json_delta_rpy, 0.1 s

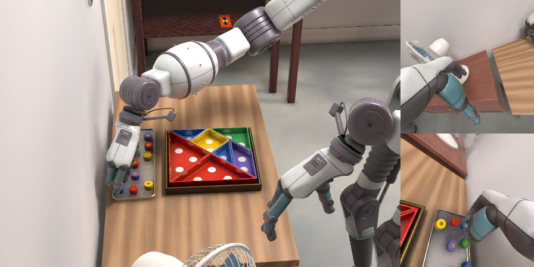R 837 -169 36, 17 -9 -98, 67 74 5, 15, tips 22 33 154, 23 82 154, 8 55 93. L 591 317 247, 0 0 -100, -100 0 0, 119, tips 21 13 152, 30 -130 154, 6 -130 154. Base. Camera 1117 1041 1132, -31 -73 -61, -91 40 -1

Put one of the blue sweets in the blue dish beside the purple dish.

{"right": {"position": {"x": 1.1, "y": 0.2, "z": -3.4}, "rotation": {"roll": -0.2, "pitch": -0.4, "yaw": 0.0}, "grip": 0.13}}
